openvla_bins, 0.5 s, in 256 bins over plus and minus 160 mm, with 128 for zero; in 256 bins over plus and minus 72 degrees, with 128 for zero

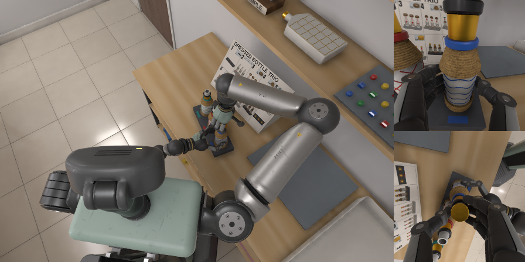R 116 -29 1031, 3 45 89, -67 68 -32, 27, tips 0 -22 145, 23 16 146, 0 23 148, -23 16 146. L 115 30 1147, 91 -20 36, 35 85 -41, 52, tips 0 35 144, 23 -34 146, 0 -34 147, -23 -33 146. Base. Camera 1155, -3 -43 -90

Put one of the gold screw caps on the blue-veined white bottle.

128 129 128 131 170 218 24 128 128 128 128 128 128 128 128 128 128 128 128 128 128 128 128 128 128 74 128 128 128 128 128 128 128 128 128 128 128 128 128 128 128
